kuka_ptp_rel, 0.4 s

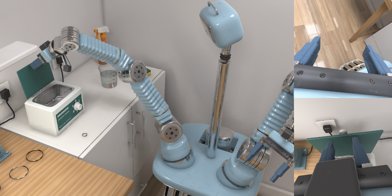R joints 48 7 31 41 -66 85 40, 334 -688 276, 6 -79 -61, -100 -9 1, 41. L joints 5 -33 0 116 15 60 138, 352 254 115, 61 -42 -68, -48 -87 11, 94. Torso joints 252. Camera 1245 274 921, -75 -37 -55, -45 89 0

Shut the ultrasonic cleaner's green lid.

R: PTP_REL {A1 8.21, A2 2.48, A3 4.78, A4 1.17, A5 -6.37, A6 -9.27, A7 5.01}
